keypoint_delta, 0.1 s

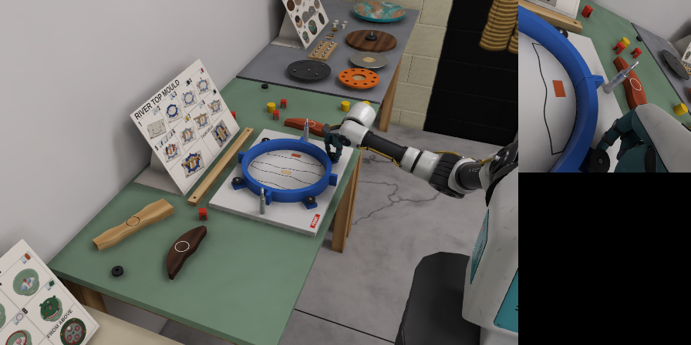R 239 920 1279, 1 100 -1, -38 1 92, 13, tips 10 27 125, 19 65 126, 7 45 69, -10 41 63, -21 40 56. Base. Camera 970, 0 61 79, 100 1 0

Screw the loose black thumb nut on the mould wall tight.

R500500500495500512505500488t509514496i498487496r500500500l501500499 B500500500
